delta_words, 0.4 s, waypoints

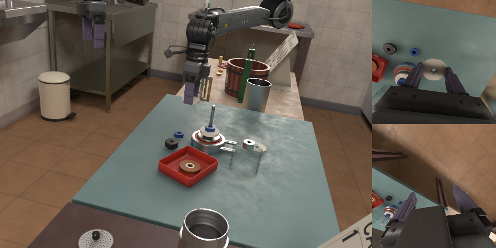R -270 252 1080, 0 100 0, -55 0 83, 94. L 61 383 1016, 0 100 -1, 28 1 96, 56. Camera 492, 5 43 90, 99 -12 0

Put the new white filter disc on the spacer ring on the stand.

R right 0 tipaway 0 L right 37 up 59 near 70 tipaway 0 close 4
